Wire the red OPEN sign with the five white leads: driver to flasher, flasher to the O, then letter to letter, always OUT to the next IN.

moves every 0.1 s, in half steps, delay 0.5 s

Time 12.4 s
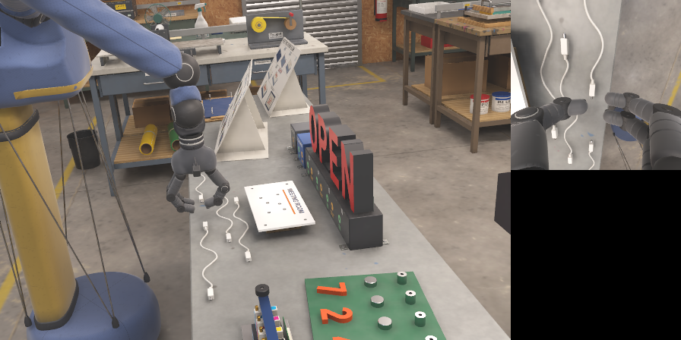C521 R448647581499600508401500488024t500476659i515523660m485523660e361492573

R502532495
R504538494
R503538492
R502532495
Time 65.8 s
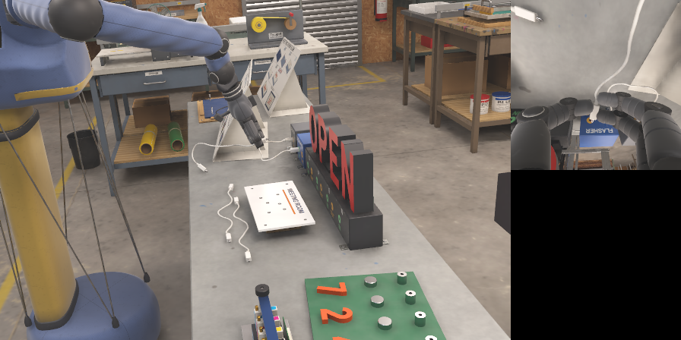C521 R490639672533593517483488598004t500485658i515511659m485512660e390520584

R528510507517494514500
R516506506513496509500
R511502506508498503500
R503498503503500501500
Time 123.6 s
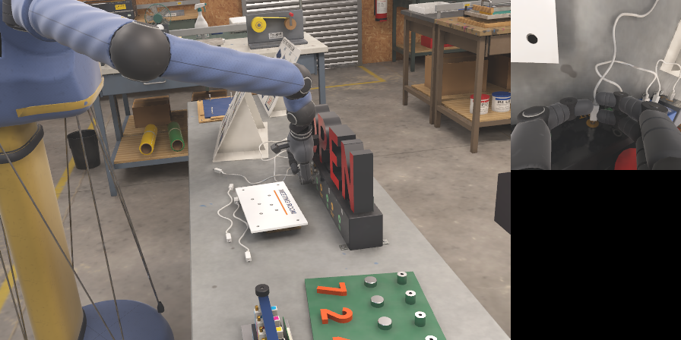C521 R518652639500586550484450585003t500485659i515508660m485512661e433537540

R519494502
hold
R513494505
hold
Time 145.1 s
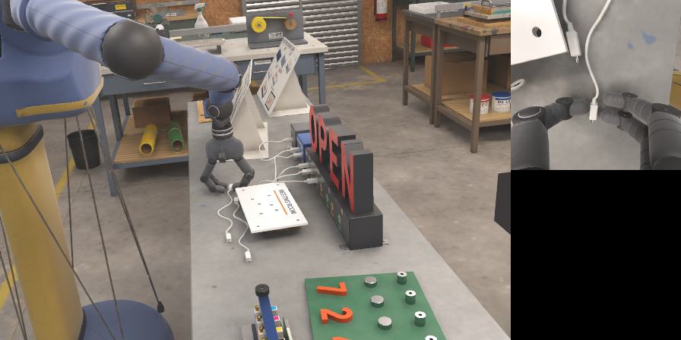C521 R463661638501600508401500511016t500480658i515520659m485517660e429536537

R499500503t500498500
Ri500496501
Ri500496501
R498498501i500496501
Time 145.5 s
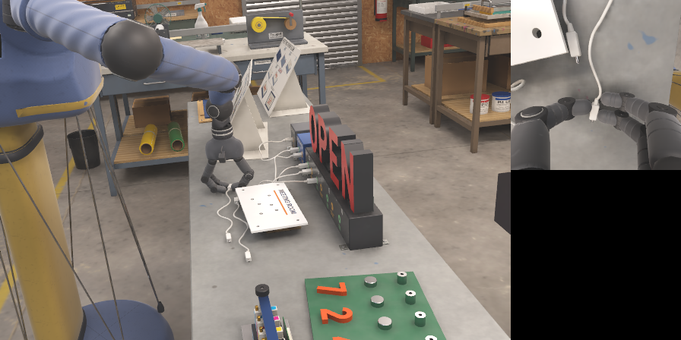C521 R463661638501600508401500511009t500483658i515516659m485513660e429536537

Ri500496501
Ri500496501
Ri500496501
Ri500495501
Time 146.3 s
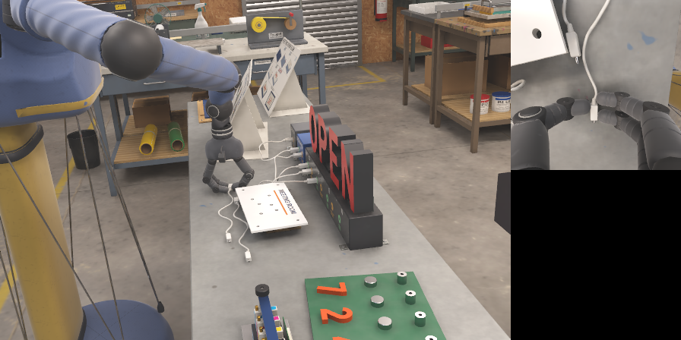C521 R463661637501600508401500511009t500481659i515509660m485514661e429536537

R499500503t500517491i500490493m500487493
hold
Rt500514493
hold
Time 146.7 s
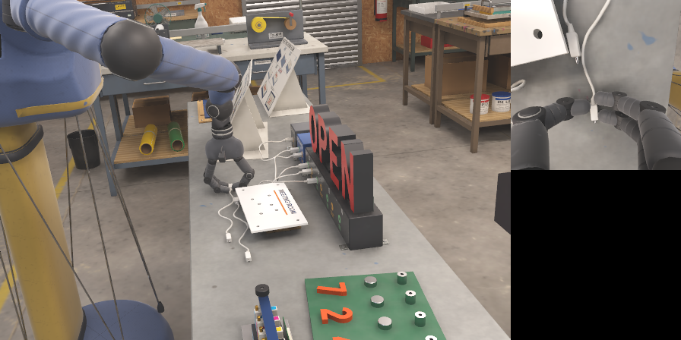C521 R463661637501600508401500511008t500480659i515506660m485514661e429535537

hold
R498496501
R499494503
R497490503
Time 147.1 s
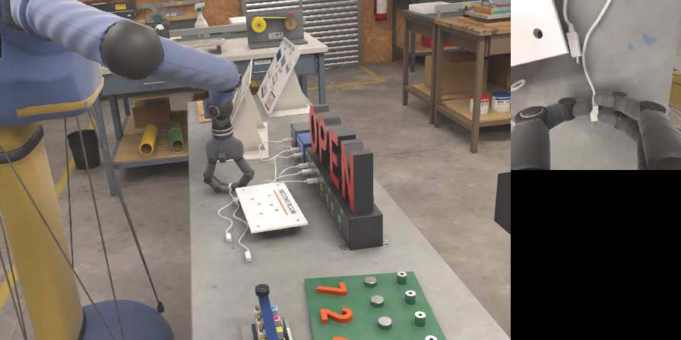C521 R463661637501600508401500511004t500483658i515506659m485513660e429536537

R498484501
R499476498t500511494i500491495m500490495
R497468495499500498500t500510495m500491496
R496458486499500494500
R497452479498500492500t500512493i500490494m500489494
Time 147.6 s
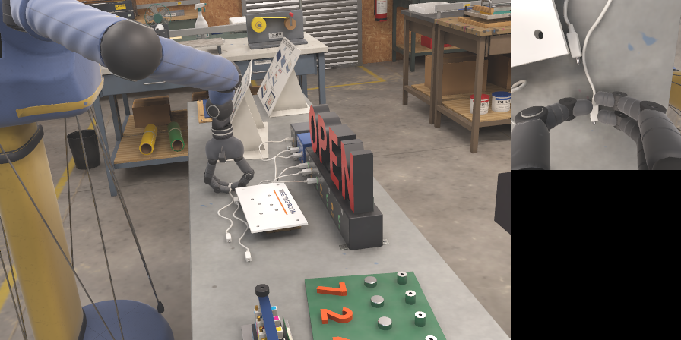C521 R463660638501600508401500511004t500484658i515506660m485513660e429535536

R498442472498502492500t500513493i500489494m500488494
R498434468498502490500t500514492i500488493
R496428458497500488500m500487493
R497422451498502486500e426466455
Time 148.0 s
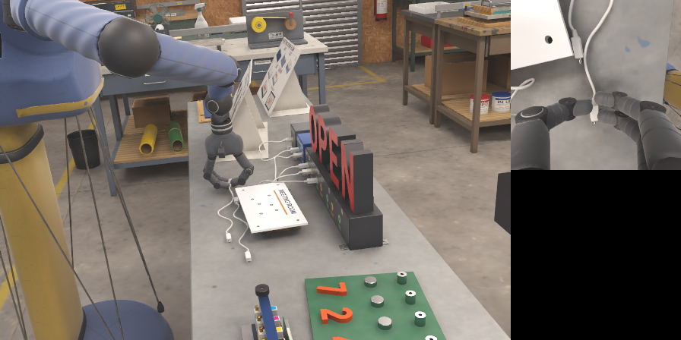C521 R463656637502600508401501511004t500484658i515507660m485513660e427533535

R497420442499504483500t500514492e411462451
R498418435499504483500
R497418427501506482500
R497416422500508480500
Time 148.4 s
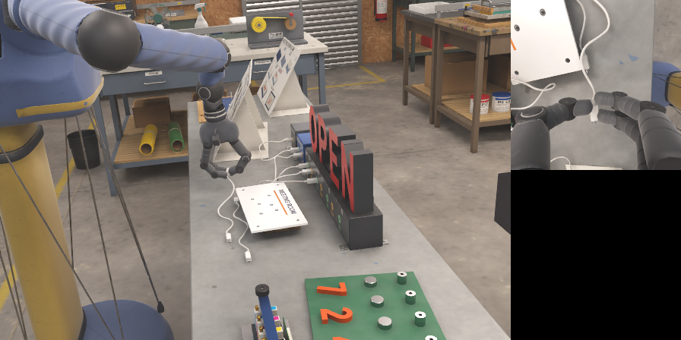C521 R463644630509599507401508512004t500484658i515507660m485513660e419528528

R496420420502508479500
R498422419503510479500
R497424422504512480500
R498424428506512480500
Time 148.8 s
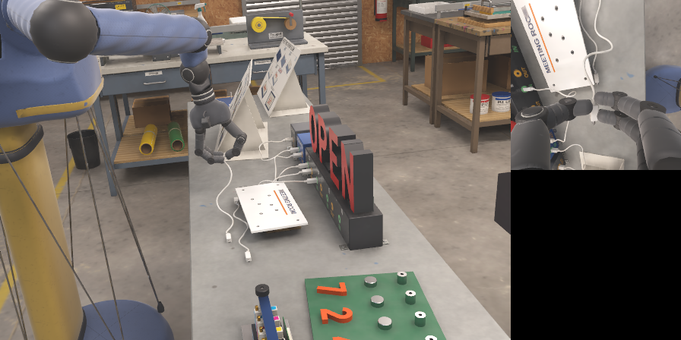C521 R464627617521597506403520514004t500484658i515507660m485513660e400521518

R497426437507512481500
R496426444508514483500
R498426453510514484500
R498426461512514488500e412516501
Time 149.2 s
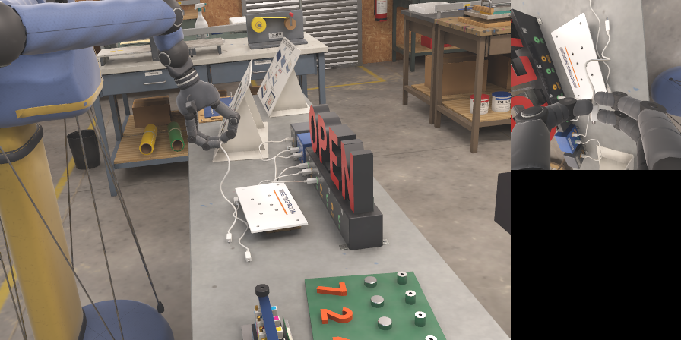C521 R464609599537593507408535521004t500484658i515507660m485513660e370519508

R498430477515518491500e440518504
R502436495519522493500
R502446514523526498500
R504452531529528500500
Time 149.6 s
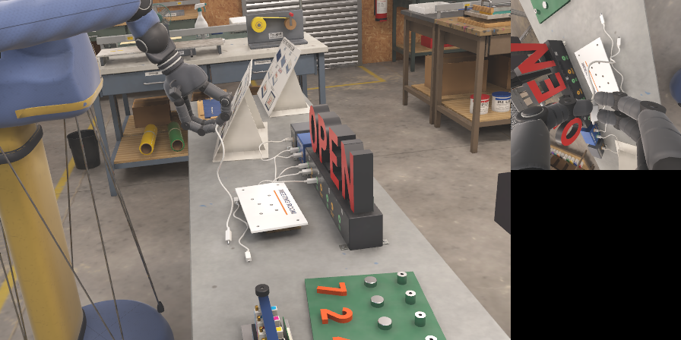C521 R464591582551586507418546533004t500484658i515507660m485513660e339520505

R506462546533532505500
R506470555538538511500
R506480566544542515500
R507488576548546518500
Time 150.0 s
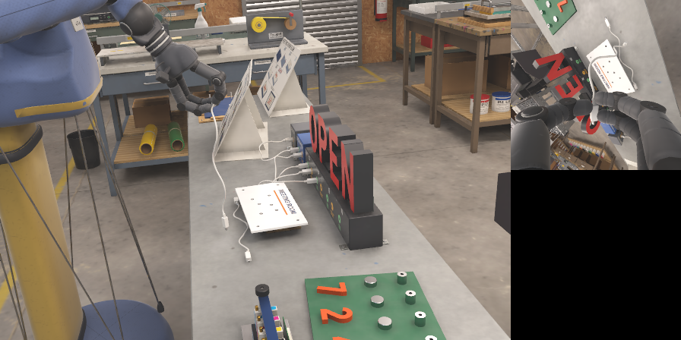C521 R464576578557581510427545551004t500484658i515507660m485513660e332522505

R509498586552548522500
R510506592554550526500
R510510592554552530500
R509512591550552532500
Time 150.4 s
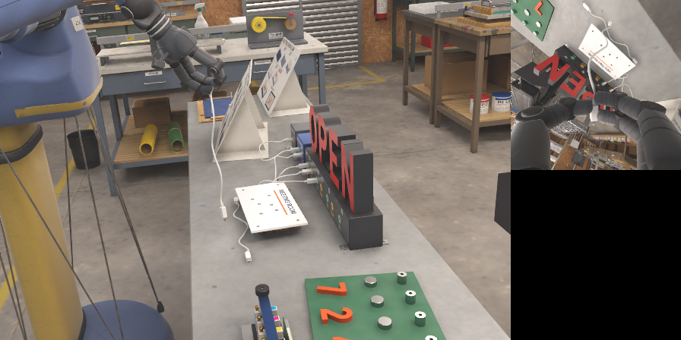C521 R466569587557581516440527575004t500484658i515507660m485513660e338520505

R508512584546546532500
R507512576542542529500
R504510566536536525500
R502506556529530524500
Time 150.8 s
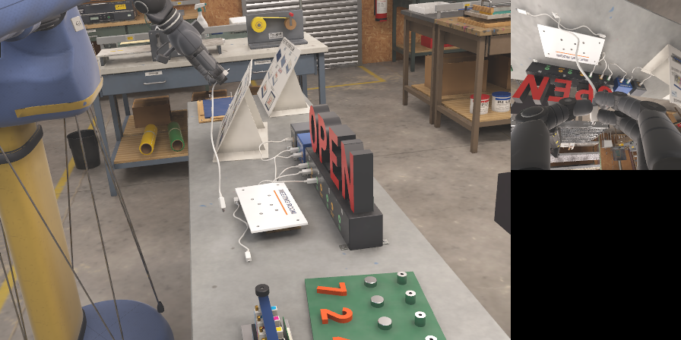C521 R468569605551581527472486595004t500484658i515507660m485513660e352517505

R503504545523524520500
R504504538517518514500
R501502526513514509500
R499500518510508507500
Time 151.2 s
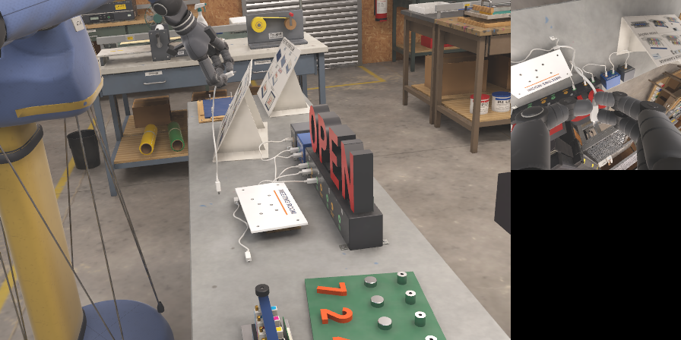C521 R470573624543582538514452586004t500484658i515507660m485513660e368515507

R498498510t500512494i500490494m500490495
Rt500510495i500491495
R496496502500500500500
hold
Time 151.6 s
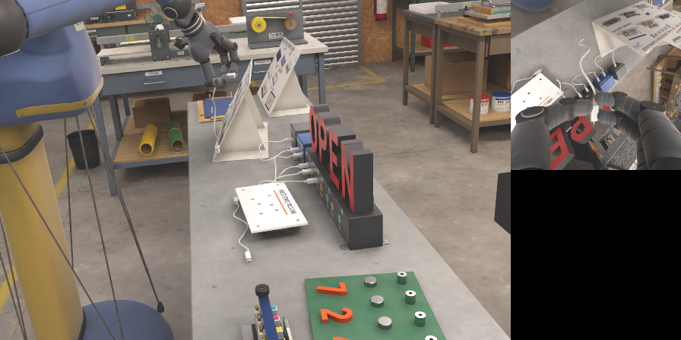C521 R471575634539581545538442572004t500484658i515507660m485513660e376515509

hold
R497498503
hold
hold
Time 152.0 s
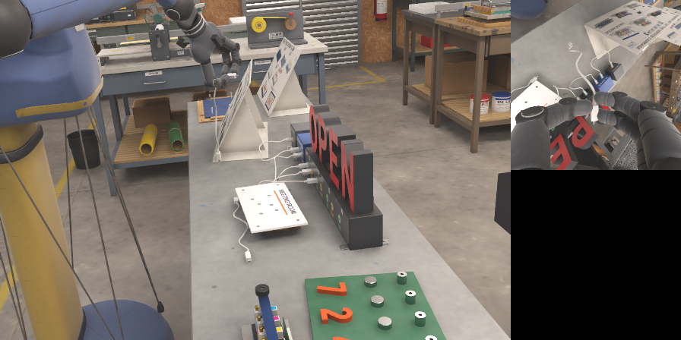C521 R471575636538580547543440568004t500484658i515507661m485513660e377515509

hold
hold
hold
hold
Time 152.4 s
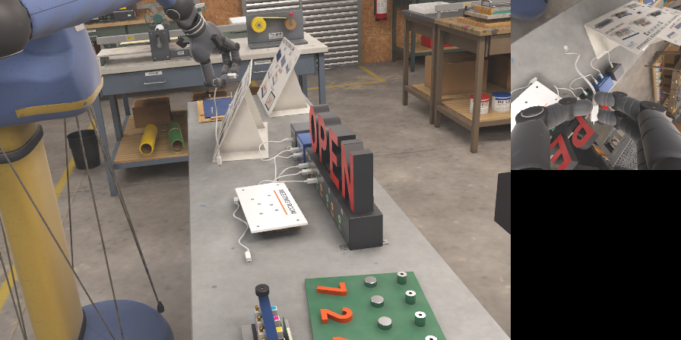C521 R471575636538580547543440568004t500484658i515507661m485513660e377515509

R498506501
R498516501
R501530502497500499500
R506542499492500497500e501500502
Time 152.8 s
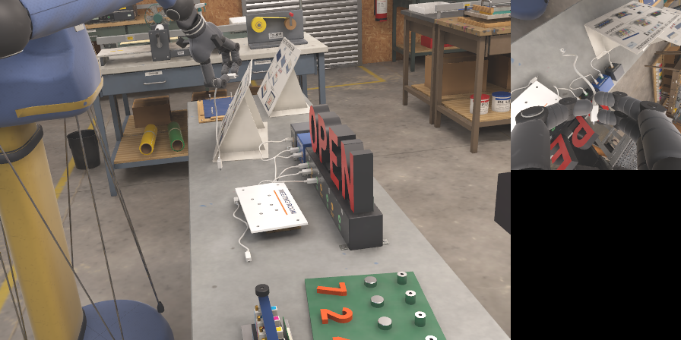C521 R471575636538580547543440568004t500484658i515507661m485513660e377515509

R516556492486500493500e513502505
R525566488478500490500t500511494i500490494e534506511
R534574482468500488500t500513493i500489493m500489494e555506519
R546576476463500486500t500514492i500488492m500488493e570508523
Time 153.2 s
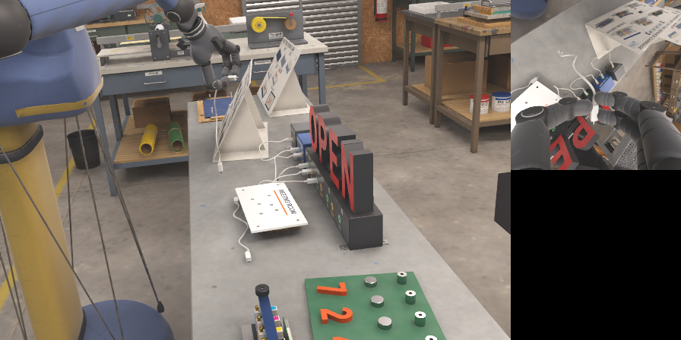C521 R472577636538580547543440568004t500484658i515507661m485513660e377516509

R554576473458498486500t500515492i500487492m500487493e582510530
R558574469458496486500e578512535
R562574467465490490500
R559576466471484498500
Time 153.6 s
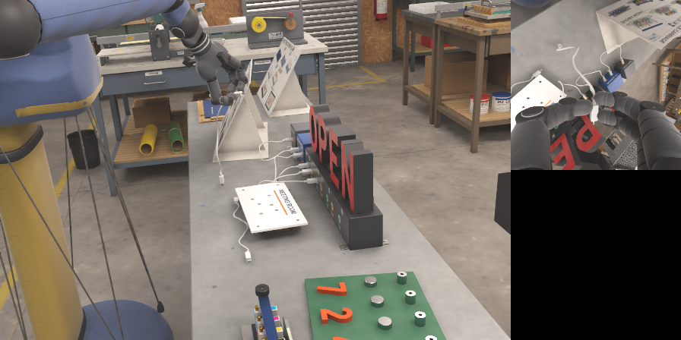C521 R477592633542583536539447575004t500484658i515507661m485513660e387516512

R558576464480478505500
R558576464488472508500
R556576463499468512500e501516502
R550574466508466516500
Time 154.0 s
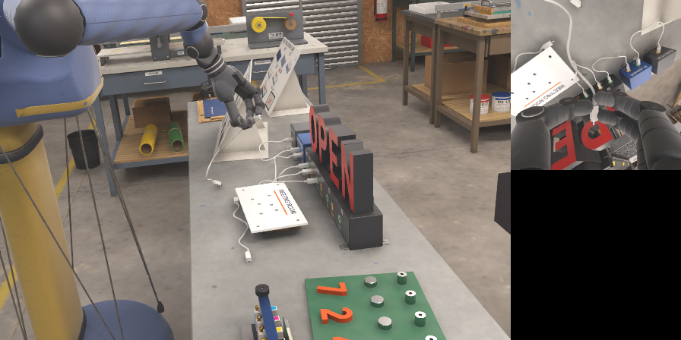C521 R490610626549586514532467589003t500484658i515507661m485513660e403519519

R544568466514466520500
R535562471520468524500
R527554472526472523500
R518546476527476520500
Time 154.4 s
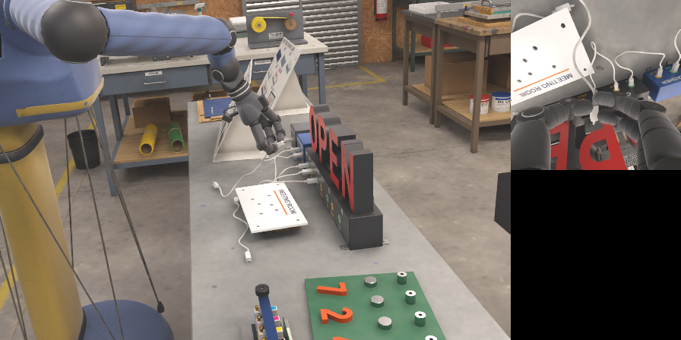C521 R502625619544589510518480596003t500484658i515507661m485513660e407523521

R509536481524480518500
R505524487520484515500t500511494i500489494m500489495
R501516493514490511500t500510494i500490494m500490495
R500508496508494507500t500511494
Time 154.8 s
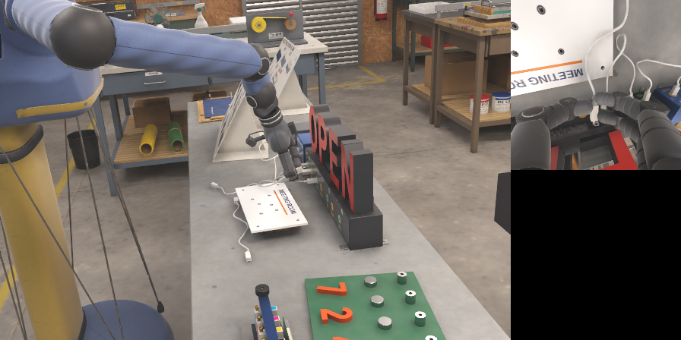C521 R513643611522593531496470595003t500484658i515507661m485513660e412527524

R499502498503498503500t500512493i500489494m500489494
Rt500513492i500488493m500488493
Rt500514492i500487493m500487493
Ri500487492
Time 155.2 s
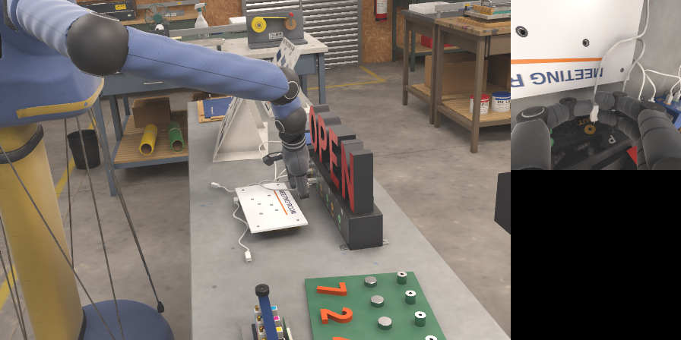C521 R515651608505588548488453587004t500484658i515507661m485513661e417531528

Rt500516490i500486491m500486492
R502498504t500513493i500488493m500488494
R506498504500498500500t500512493m500489494e518498511
R509498505
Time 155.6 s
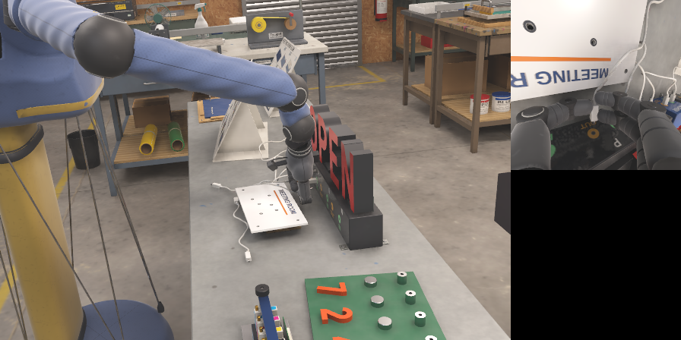C521 R515652607502586550487450586004t500484658i515507661m485513661e418531528

R511496504
R509498505498500501500
R509496505
R511496504
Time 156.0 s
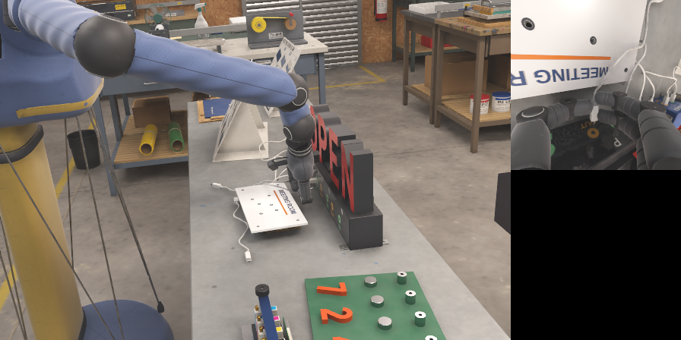C521 R515652607501586550487450586004t500484658i515507661m485513661e420531529

R508496503
R506496504
R506494504
R506492504
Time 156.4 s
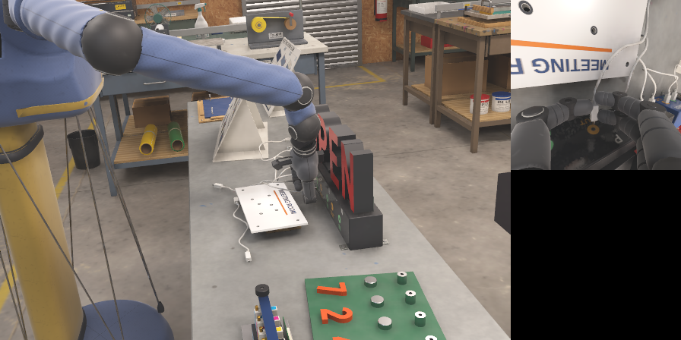C521 R518652608501587550487450586004t500484658i515507661m485513661e422531531

R506492504
R506494504t500513493m500488494
R509492505t500515491i500487492m500487493
R511492504t500516490i500485491m500486492
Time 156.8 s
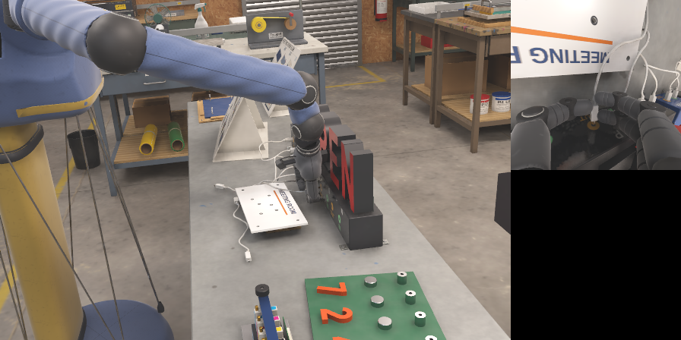C521 R520652608501587550487451586004t500484658i515507661m485513661e424531532

R511494504t500517489m500485491
R511494506
R513492505
R515492504
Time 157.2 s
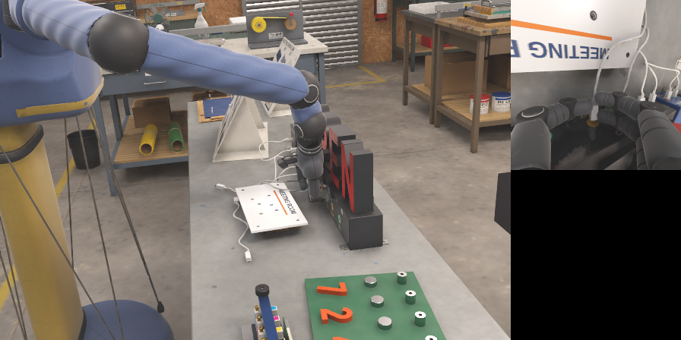C521 R521652608501587550487451586003t500484659i515507661m485513661e425531533

hold
hold
R506494504
R502494504
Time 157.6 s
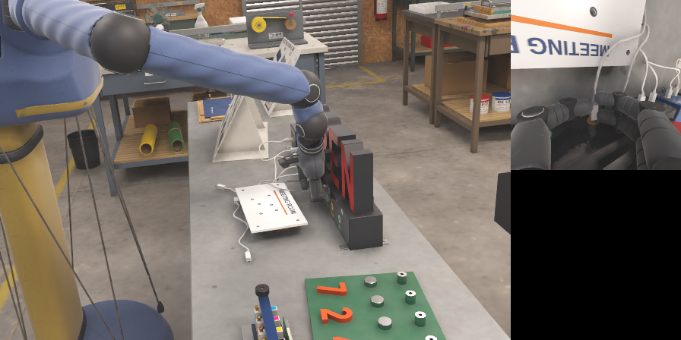C521 R523652608501587550487451586003t500484659i515507661m485512661e426531534

R497494503
R495494503500498500500
R492494502
hold
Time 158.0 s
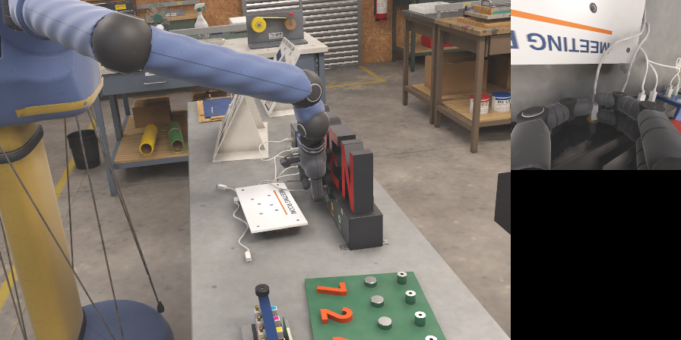C521 R523652608501587550487451586003t500484659i515507661m485512661e426531534

hold
R496494502
hold
hold
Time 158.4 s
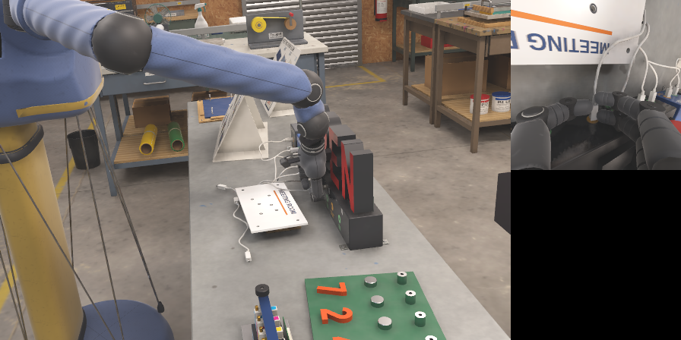C521 R523652609500587550487451586003t500484659i515507661m485512661e426531533

hold
Rt500516490i500486491m500487492
Rt500509494i500496495m500494495
Rt500497499i500509498m500505498
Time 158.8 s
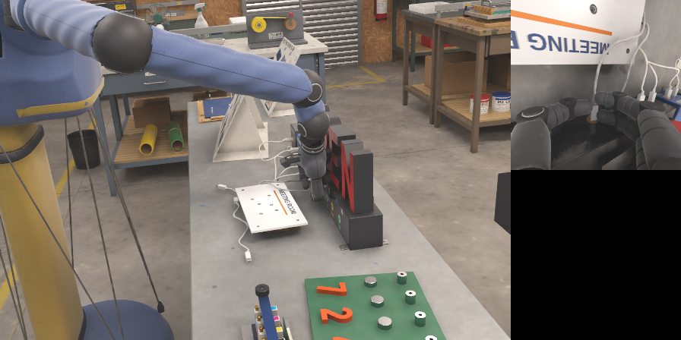C521 R523652608500587550487450586003t500484659i515507661m485512660e426531533

Rt500492501i500513498m500510499
Rt500491501i500515499m500511500
Rt500493500i500511501
Rt500498499i500505501m500503501
hold
Rt500501500
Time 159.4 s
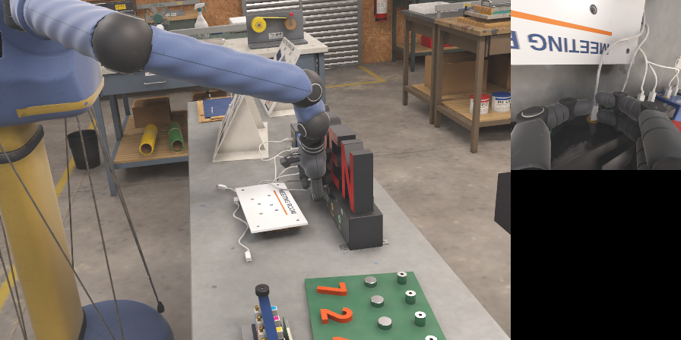C521 R522652608500587550487450586005t500484659i515510660m485513660e426531533

hold
R496496502
R494494501
R488488497499500498500
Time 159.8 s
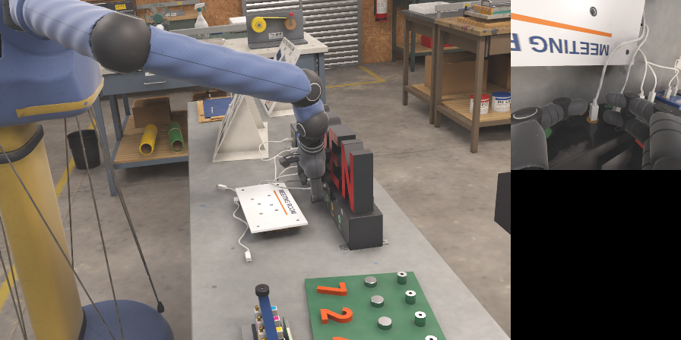C521 R522651608500587550487451586025t500476658i515523660m485523660e425531533

R483482492496502495500
R475474489492502493500
R463466486486502489500
R452462487479500483500
R441460492474494477500
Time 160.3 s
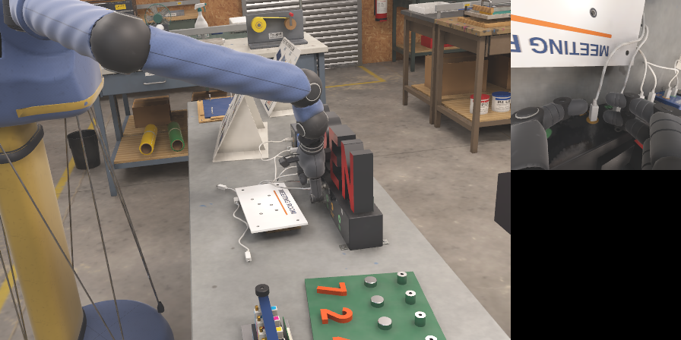C521 R521651608501587550486451586025t500476659i515523660m485523660e424530532

R435464502470486472500
R433470511465474468500
R432478525463462468500
R433486536460452470500e487492495
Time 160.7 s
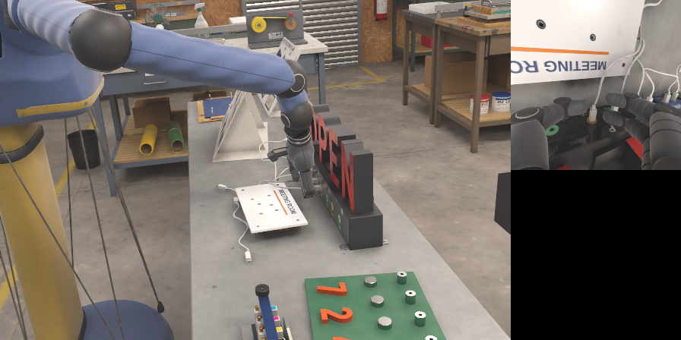C521 R514645604509591540484462591025t500476659i515523660m485523660e414526525

R435492545455442475500e511494504
R438496553455436479500e526500512
R438500555455434483500
R439500555456434490500
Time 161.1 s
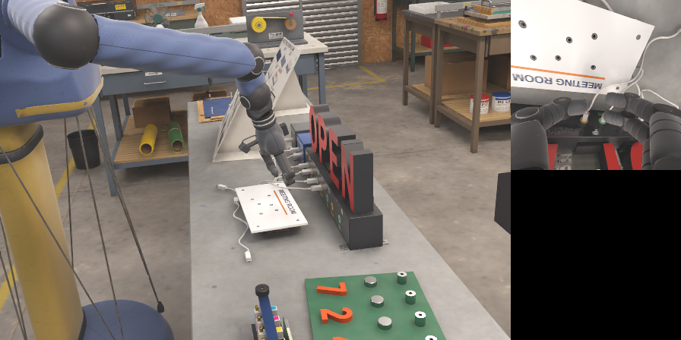C521 R500639606526594520460492591024t500476659i515523660m485523660e402524519

R440504552458434500500
R442510551463434511500e569500539
R442512551471432518500e559496537
R446514549476432524500e549496535
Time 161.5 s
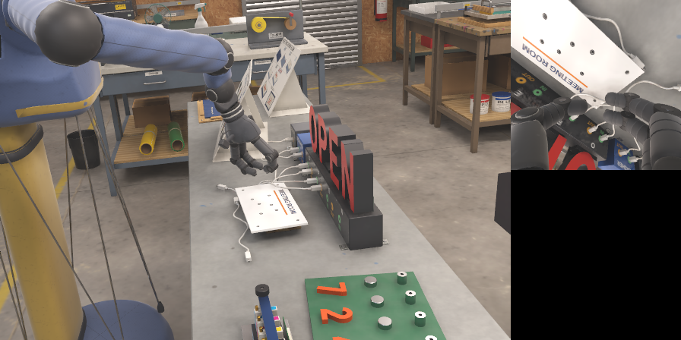C521 R488638614537593505428525565024t500476659i515523660m485523660e405523520

R447514547483432530500e542496529
R449516546489430534500
R449520546494432534500
R454516543499436531500
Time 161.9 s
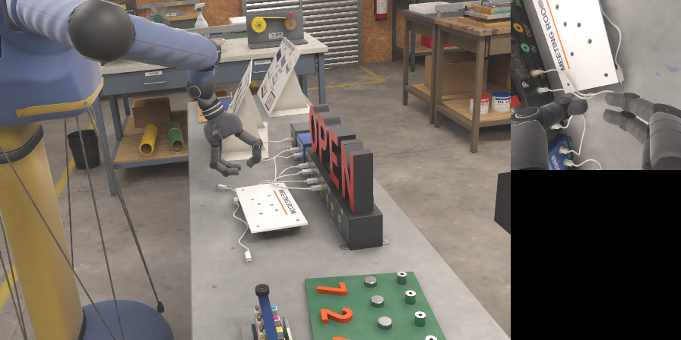C521 R475640625536593497408536512024t500476659i515523660m485523660e418524528

R460514536504444527500
R465510529506454522500e513504514
R473506523506466517500e512498512
R483504517503478512500e506502504
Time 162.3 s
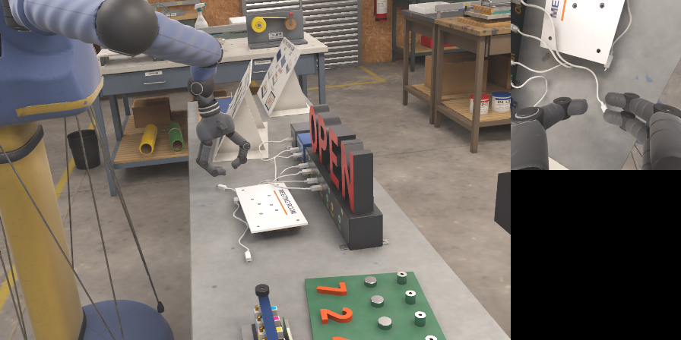C521 R462645636514599501413512452024t500476659i515523660m485523660e431523537

R490502511503488505500
R494500507502494504500
hold
hold
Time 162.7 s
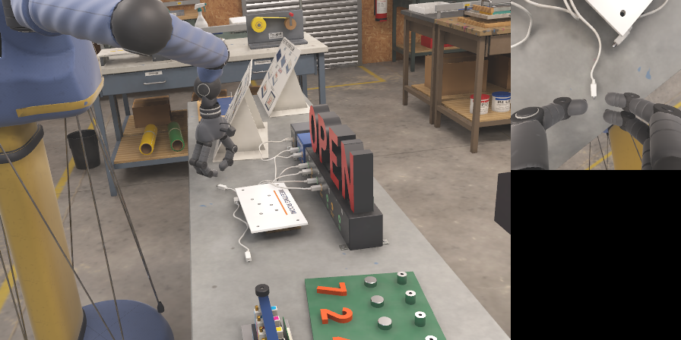C521 R454647642498600505433502425024t500476659i515523660m485523660e435524540

R500502500500502500500
R505510496
R511522490499502498500
R518532487499504498500
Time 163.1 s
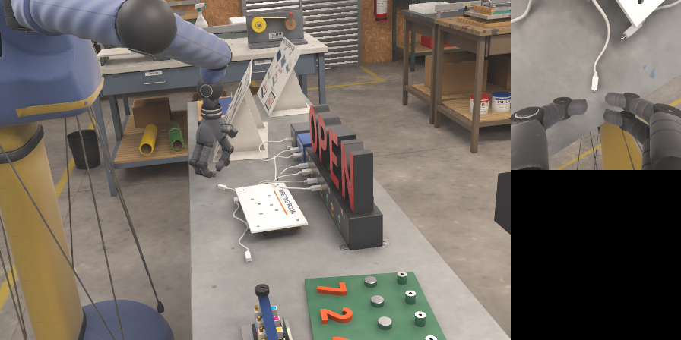C521 R453648644493600506440500420024t500476659i515523660m485523660e437525542

R520538486500504500500
R516536488500504500500
R510528493
R504520498
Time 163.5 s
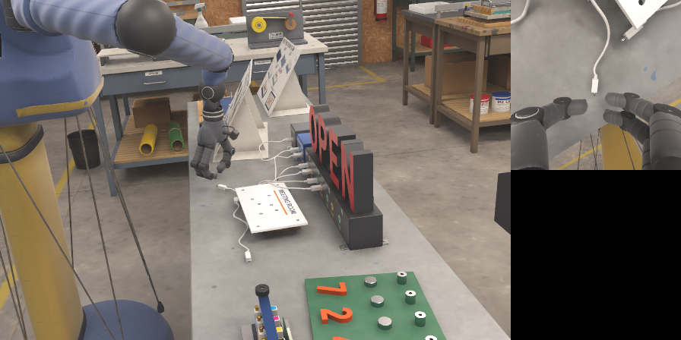C521 R454651643493600506439500421024t500476659i515523660m485523660e436526542

R500512500
R498506501
hold
Ri500500502
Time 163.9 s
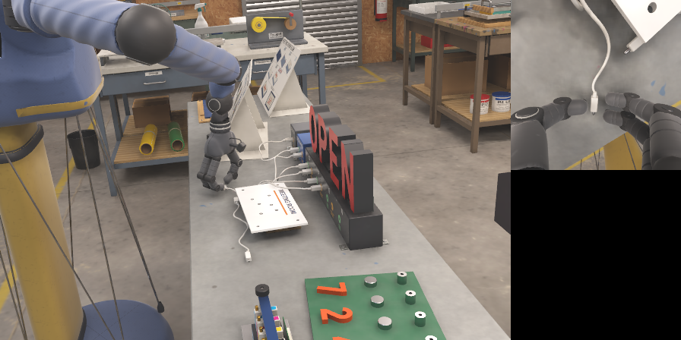C521 R458659640493600506437500422024t500476659i515523660m485523660e436529542

hold
hold
R499502503t500504501i500497502m500495500
R499500503
